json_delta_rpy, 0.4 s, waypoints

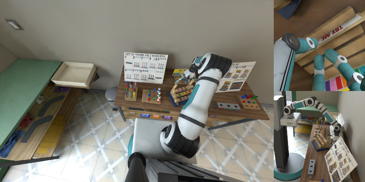R 665 -253 52, 0 0 -100, 99 14 0, 18, tips 0 -17 146, 113 -37 129, 10 14 147, -10 13 147, -109 -35 132. Base. Camera 11 192 844, 51 5 -86, 10 -99 0

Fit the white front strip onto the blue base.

{"arm": {"position": {"x": -0.4, "y": -0.3, "z": -15.6}, "thumb": {"thumb_x": 0.0, "thumb_y": -0.3, "thumb_z": 0.5}, "index": {"index_x": -0.7, "index_y": 0.3, "index_z": 0.7}, "middle": {"middle_x": 0.0, "middle_y": 0.0, "middle_z": 0.2}, "ring": {"ring_x": 0.0, "ring_y": 0.7, "ring_z": 0.3}, "little": {"little_x": -3.2, "little_y": -1.1, "little_z": -3.4}}}
